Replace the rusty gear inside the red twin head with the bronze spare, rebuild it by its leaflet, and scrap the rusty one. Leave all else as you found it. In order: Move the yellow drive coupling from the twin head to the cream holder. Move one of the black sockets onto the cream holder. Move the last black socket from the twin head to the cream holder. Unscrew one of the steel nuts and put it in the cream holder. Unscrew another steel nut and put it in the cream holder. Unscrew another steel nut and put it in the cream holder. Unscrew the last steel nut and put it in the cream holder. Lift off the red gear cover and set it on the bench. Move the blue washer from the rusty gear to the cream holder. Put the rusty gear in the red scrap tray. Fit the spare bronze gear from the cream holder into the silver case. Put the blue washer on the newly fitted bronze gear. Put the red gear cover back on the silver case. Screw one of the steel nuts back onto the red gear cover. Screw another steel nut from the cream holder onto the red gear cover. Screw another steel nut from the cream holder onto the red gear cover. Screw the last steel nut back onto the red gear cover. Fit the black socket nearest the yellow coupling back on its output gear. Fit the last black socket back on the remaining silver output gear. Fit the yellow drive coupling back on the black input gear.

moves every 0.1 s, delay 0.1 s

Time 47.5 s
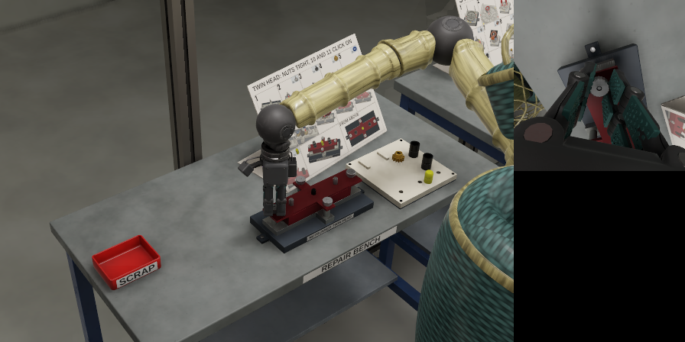C536 R506773589500600501496499600020e609695649

R501501502500500500510
R501501501
hold
hold
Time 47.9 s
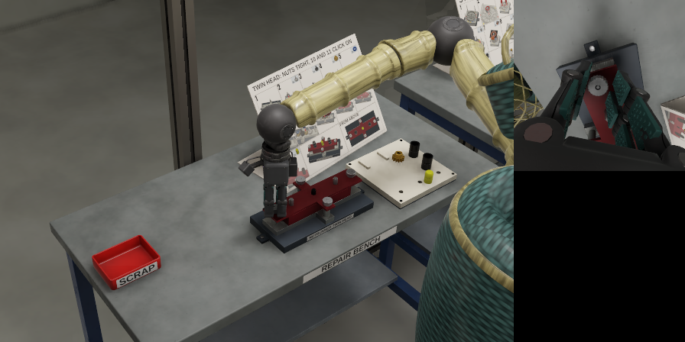C536 R506773589499600500495500600030e610695649

R499500499501507499500e498501500
R499500500501526500500
R500500500500542500500e500493498
R500499499500549500500
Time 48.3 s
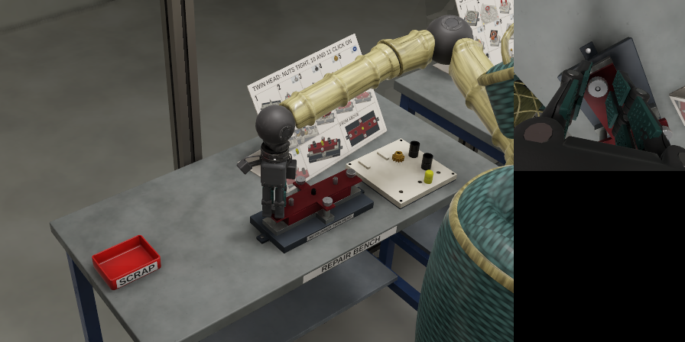C536 R506773589500600501521499598030e609694649

R500500500500550500500e500490497
R500499500501550501500e501491498
R500500500501550501500
R500499499500550500500e499488496
